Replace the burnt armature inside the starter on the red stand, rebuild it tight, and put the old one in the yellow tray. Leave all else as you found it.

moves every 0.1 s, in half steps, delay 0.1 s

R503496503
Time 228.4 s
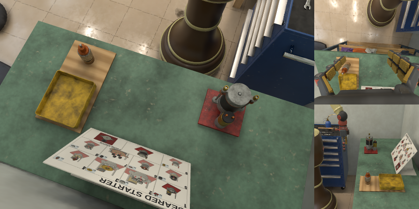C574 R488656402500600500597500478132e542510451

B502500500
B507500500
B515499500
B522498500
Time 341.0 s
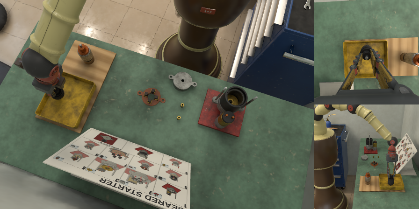C574 R416696322465593512532500595026e502569376

R543518488516500542500
R539522489515500543500
R536526492513500542500
R533528492512500540500
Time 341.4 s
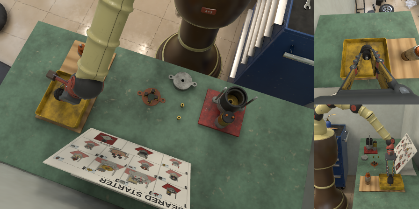C574 R424700319439576521532500595026e513578368

R529528496512500537500
R521524497510498532525
R511512501
R504504504501500504500
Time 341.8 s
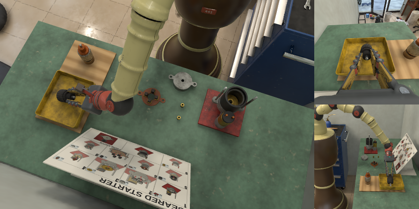C574 R429705317422557526532500595026e519590363

hold
R500500506
R501500504
hold
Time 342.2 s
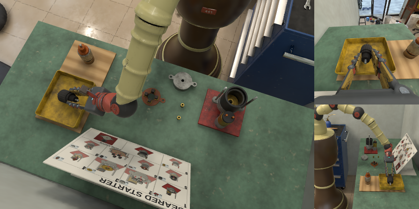C574 R428706318422557527532500595044e519590363

hold
hold
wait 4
R503494503
hold
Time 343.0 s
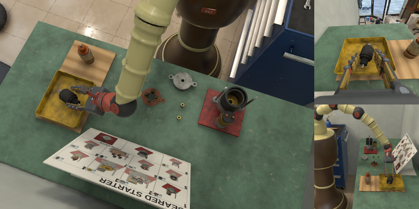C574 R428706318422557527532500595052e519590363

hold
R503496503
R504494502
R513474499
R523446496500500500494
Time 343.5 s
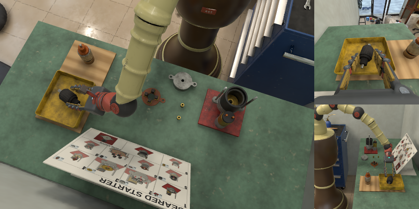C574 R429705318422557527532500595052e520588363

R530422497497500497500
R531416507498500491500
R518424532494500478504
R504436558490500468500
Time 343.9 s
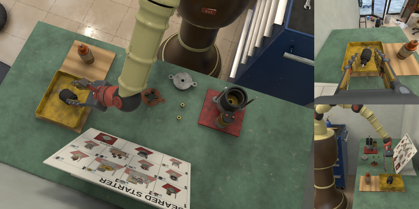C574 R434691318424560525531500595052e522576365

R492448577487502458500
R488458586487502455500
R488466586486500454500
R494478589487500453500
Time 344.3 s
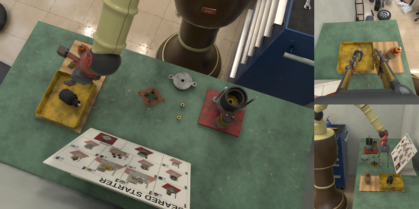C574 R432681335448583517531500595046e515549382

R499486589486500454500
R504496591486500454500
R506502591486500454500
R509508591487500455500
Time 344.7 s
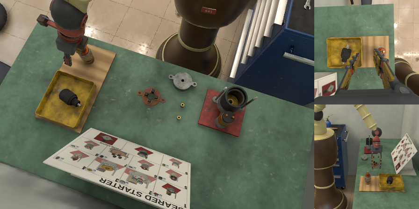C574 R432680353477597508531500595046e506538397

R510512583488500460500
R509510567489500467500
R508504539493500480500
R505498514
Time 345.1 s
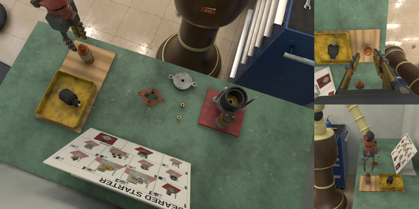C574 R434683367499600500531501595046e498538406

hold
hold
hold
hold
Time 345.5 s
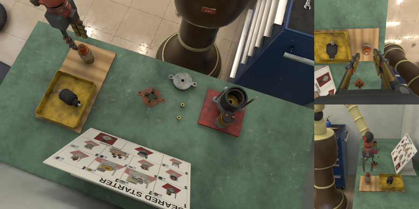C574 R434683367500600500531500595046e497538406

R501498504
R501498504
hold
hold
hold
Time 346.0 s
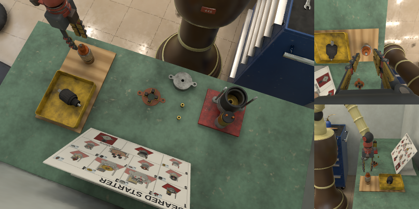C574 R434683367500600500531500595046e497538406

R504512499
R506530497
R507542499
R503540500
R501532501
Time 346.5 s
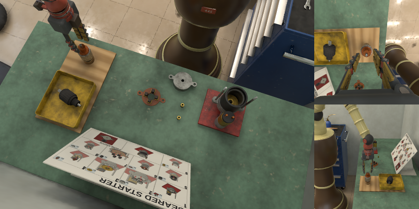C574 R434689367500600500531500595046e496542405

R501522501
R504510502
hold
hold
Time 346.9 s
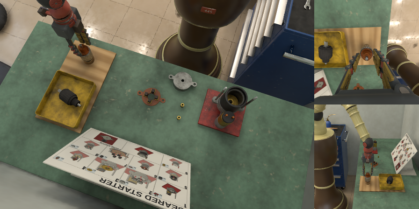C574 R434695367500600500531500595046e494546404

R503496503500498500460
R501496501500500500460
R501496501500500500460
hold
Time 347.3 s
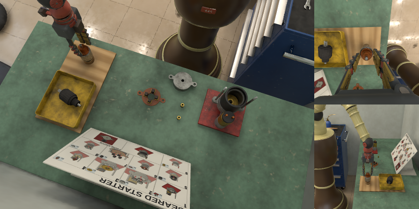C574 R434695366500600500531500595045e494546404

R504496502500500500460
R504496502500500500463
hold
hold
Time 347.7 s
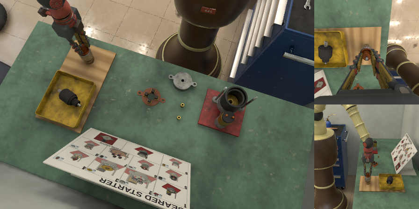C574 R434695366500600500531500595027e494546404

hold
hold
hold
hold
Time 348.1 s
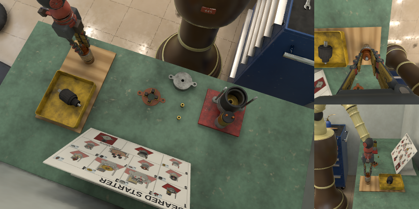C574 R434695366500600500531500595026e494546404

hold
hold
R503496500
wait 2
R504486502
R504474502
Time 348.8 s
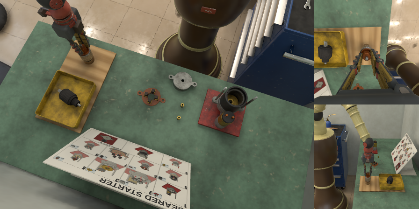C574 R434695366500600501531499595026e494546404

R503458500
R500448500
R501446501
R501444501
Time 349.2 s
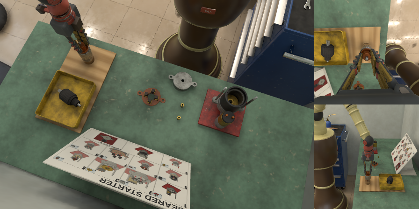C574 R435688366500600500531500595026e496541405

R501460501
hold
hold
hold
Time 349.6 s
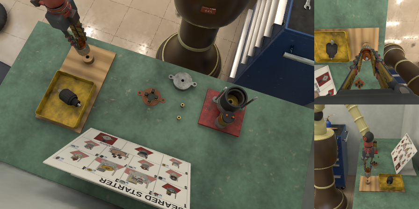C574 R435683366500600500531500595026e498538406

hold
hold
R514472498
R524454494
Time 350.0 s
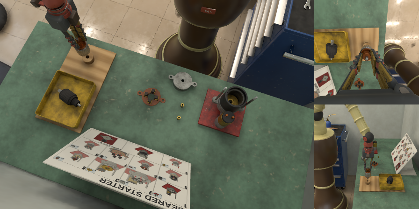C574 R435683366500600500531500595026e498537406

R539430487
R556420482
R574420474
R589428471
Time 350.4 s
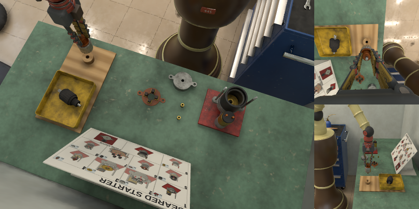C574 R443671363500600500531500595026e509526407

R598444466
R602456465
R605466465
R607466463
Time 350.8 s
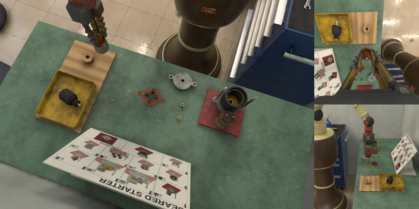C574 R463661355499600500531500595026e522517406

R608466462
R608466462
R610468463
R610468463
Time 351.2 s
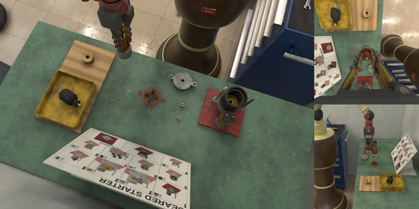C574 R485656347499600500531500595026e535512406

R608466462
R608466462
R607466463499500499500
R607468463
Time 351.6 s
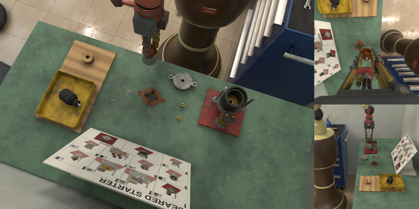C574 R507650339499600501531500595026e547508406

R607468460
R608472462
R608476462
R608478462
